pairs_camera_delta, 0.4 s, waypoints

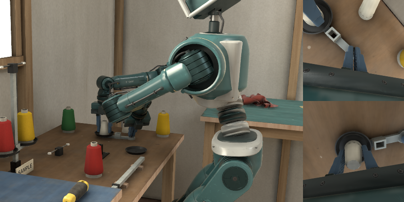R -209 127 1901, -3 98 19, 98 7 -17, 39. L -87 143 1884, -24 69 68, 93 -4 37, 5. Base. Camera 550, 4 -98 -20

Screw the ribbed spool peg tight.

R: position x=-1 y=+0 z=+0 rotation rx=-0.5 ry=+14.3 rz=+2.9 grip=+15 | L: position x=+1 y=+0 z=+0 rotation rx=+0.0 ry=-0.4 rz=-0.3 grip=-4 | base forward=+0 left=+0 turn_left=+0.0
